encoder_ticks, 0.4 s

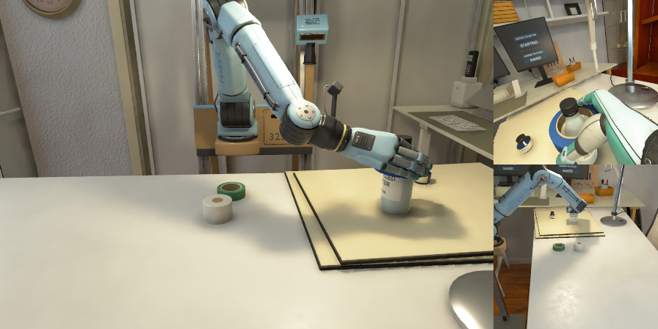R joints 4 39 29 100 79 46 -72, 759 319 141, -45 68 -58, 75 64 17, 96, tips 14 -13 123, 20 98 126, 4 111 124, -13 108 121, -28 102 104. Torso joints 622. Camera 1497 8 401, -94 -3 -34, -2 100 -3
2096,2494,2374,3185,2942,2569,1234,96,14,-13,123,20,98,126,4,111,124,-13,108,121,-28,102,104,622

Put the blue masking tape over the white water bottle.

2102,2579,2382,3199,2983,2542,1116,88,13,-6,125,21,103,124,4,104,125,-12,103,123,-28,103,103,622
